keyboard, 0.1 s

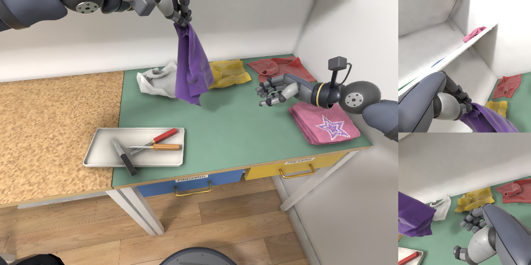R 187 382 437, -84 54 4, 5 0 100, 40, tips 15 19 124, 21 74 126, 4 74 126, -12 75 121, -28 77 109. L -33 182 472, 37 82 44, -53 57 -63, 0, tips 14 -40 125, 19 -52 126, 4 -50 125, -12 -47 122, -28 -49 109. Base. Head 5 52. Camera 1343, 0 79 62, 100 0 0

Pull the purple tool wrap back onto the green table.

-
